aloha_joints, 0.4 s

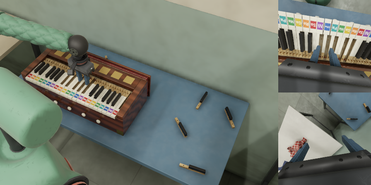R joints 119 57 -105 88 -75 100 -130, 809 -462 438, 0 0 -100, 35 94 0, 110. L joints 114 79 -118 140 90 -84 74, 487 355 179, 0 0 -100, -23 97 0, 30. Torso joints 572. Camera -18 -520 1243, 46 46 -76, 72 -69 1
[1.994, 1.378, -2.052, 2.447, 1.568, -1.469, 1.286, 0.27, 2.081, 0.994, -1.833, 1.529, -1.303, 1.748, -2.262, 1.00, 0.572]

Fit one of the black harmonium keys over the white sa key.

[2.010, 1.353, -2.076, 2.291, 1.587, -1.450, 0.545, 0.27, 2.081, 0.994, -1.833, 1.530, -1.304, 1.747, -2.262, 1.00, 0.572]
